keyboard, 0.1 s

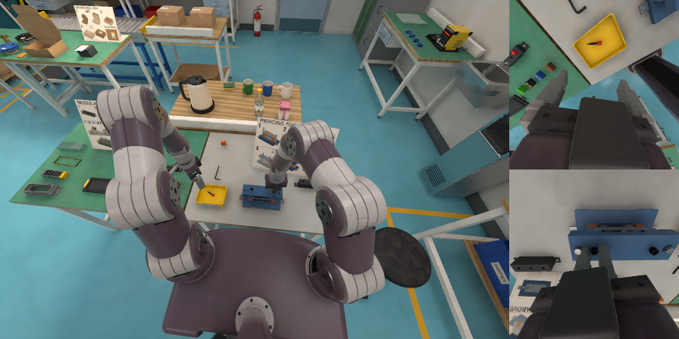R 94 790 385, 0 100 0, -100 0 -8, 19. L -262 693 397, 0 100 0, 64 0 -77, 94. Base. Camera 913, 0 84 54, 100 0 0

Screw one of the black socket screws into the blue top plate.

R> a1 x19
